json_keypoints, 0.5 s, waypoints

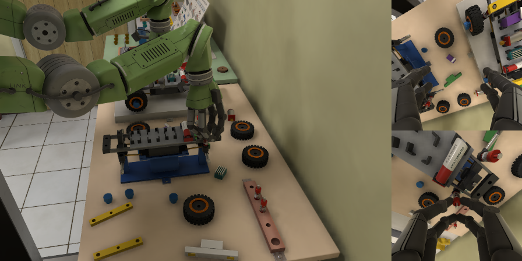R 538 14 157, 13 -14 -98, 80 59 2, 10, tips 19 -13 147, 18 13 147, -18 6 146, -18 -6 146. L 442 271 211, 0 0 -100, 43 90 0, 100, tips 18 58 147, 18 -58 147, -18 -58 147, -18 58 147. Base. Camera 384 -670 670, 14 80 -58, 99 -17 0
{"right": {"points": [522.6, 30.7, 275.3, 526.1, 5.1, 157.2, 550.2, 22.9, 157.8], "thumb": [18.5, -12.8, 146.6], "index": [18.4, 13.1, 146.8], "middle": [-18.4, 5.6, 145.6], "ring": [-18.4, -6.0, 145.6]}, "left": {"points": [441.8, 270.7, 331.0, 467.9, 324.8, 211.0, 416.6, 216.3, 210.9], "thumb": [18.4, 57.8, 146.6], "index": [18.4, -58.2, 146.6], "middle": [-18.4, -58.2, 146.6], "ring": [-18.4, 58.1, 146.6]}, "base": [0.0, 0.0, 0.000]}

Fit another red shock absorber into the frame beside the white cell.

{"right": {"points": [522.9, 30.6, 271.7, 530.4, 8.0, 153.7, 546.5, 19.9, 154.1], "thumb": [18.5, -6.8, 144.6], "index": [18.4, 4.1, 143.8], "middle": [-18.4, -1.4, 142.6], "ring": [-18.4, 1.0, 142.6]}, "left": {"points": [441.6, 270.9, 331.0, 467.8, 325.0, 211.0, 416.4, 216.4, 211.0], "thumb": [18.4, 58.0, 146.6], "index": [18.4, -58.4, 147.0], "middle": [-18.4, -58.4, 147.0], "ring": [-18.4, 58.4, 147.0]}, "base": [-0.1, 0.0, 0.000]}
